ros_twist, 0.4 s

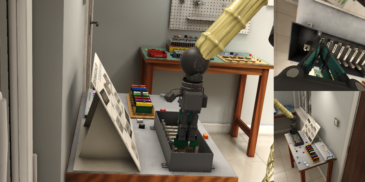R 723 -358 75, 0 0 -100, -81 -59 0, 11. Camera 1751 53 517, -83 -48 -28, -52 85 7

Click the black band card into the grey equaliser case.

twist: {linear: {x: -0.002, y: 0.000, z: -0.071}, angular: {x: 0.00, y: 0.00, z: 0.00}}
gripper: {position: 0.000}
